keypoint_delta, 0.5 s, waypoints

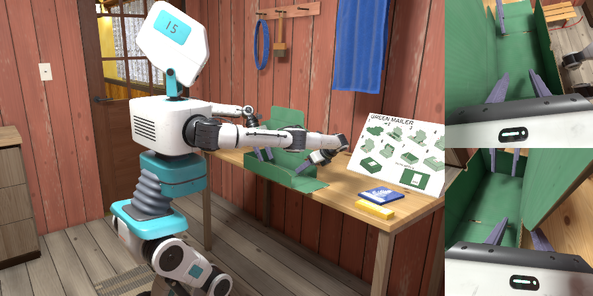R 375 567 1508, -41 67 62, 81 -4 58, 60. L 210 545 1613, 33 82 -47, -81 -1 -58, 55. Base. Camera 1357, 0 29 96, 100 1 0

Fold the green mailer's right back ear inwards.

R475472452578562472574529470 L499553499501500501501499501
